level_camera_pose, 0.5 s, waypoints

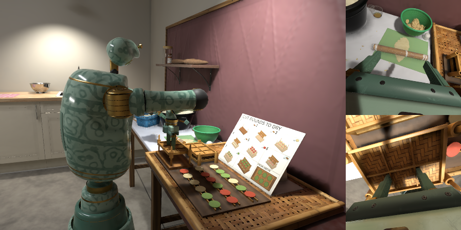R 0 435 1203, -1 100 -2, 35 -2 -94, 63. L -61 360 1586, 70 64 31, 40 1 -92, 110. Base. Camera 563, 1 21 98, 100 -3 0
R500609551499600498535498406063 L485590647570564531540501408110 B500500500

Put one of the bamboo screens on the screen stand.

R500620551500600498536499407053
